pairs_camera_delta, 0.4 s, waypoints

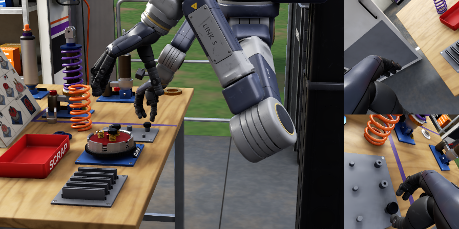R -82 5 1877, 2 96 29, -64 -22 74, 35, tips 15 22 124, 24 72 125, 6 72 125, -10 40 66, -22 39 59. L -84 -50 1122, 1 96 29, 99 3 -14, 96, tips 15 12 123, 21 -106 124, 4 -106 125, -13 -107 122, -28 -104 102. Base. Camera 603, -1 -96 -29

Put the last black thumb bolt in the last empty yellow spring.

R: position x=+0 y=+23 z=+6 rotation rx=-0.1 ry=-2.4 rz=-0.6 grip=-1 thumb thumb_x=+0 thumb_y=+0 thumb_z=+0 index index_x=+0 index_y=-1 index_z=+0 middle middle_x=+0 middle_y=+0 middle_z=+0 ring ring_x=+0 ring_y=+0 ring_z=+0 little little_x=+0 little_y=+0 little_z=+0 | L: position x=+0 y=+0 z=+0
